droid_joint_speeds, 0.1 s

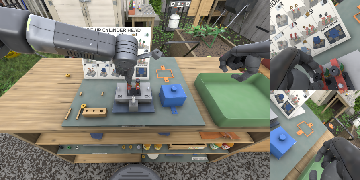R joints 143 80 -113 121 95 -77 27, 369 -326 248, 0 -1 -100, 97 26 0, 9, tips 17 29 107, 18 64 108, 6 44 74, -10 40 66, -21 39 59. L joints 120 18 -112 106 75 -76 100, 462 27 145, -1 0 -100, -98 -18 1, 12, tips 16 -32 124, 24 -59 126, 5 -59 125, -10 -40 59, -21 -40 53. Torso joints 272. Base. Head 0 45. Camera 71 -3 495, 68 0 -73, 0 -100 0

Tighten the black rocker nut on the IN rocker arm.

[0.00, 0.01, 0.00, 0.00, 0.00, 0.00, -0.01, 0.90, 0.000, 0.000, 0.000, 0.000, 0.000, 0.000, 0.000, 0.000, 0.000, 0.000, 0.000, 0.000, 0.000, 0.000, 0.000, -0.13, 0.57, 0.03, 0.07, 0.18, 1.24, -2.20, 1.00, 0.000, 0.000, 0.000, 0.000, 0.000, 0.000, 0.000, 0.000, 0.000, 0.000, 0.000, 0.000, 0.000, 0.000, 0.000, 0.002, 0.000, 0.000, 0.00, 0.00, 0.00]
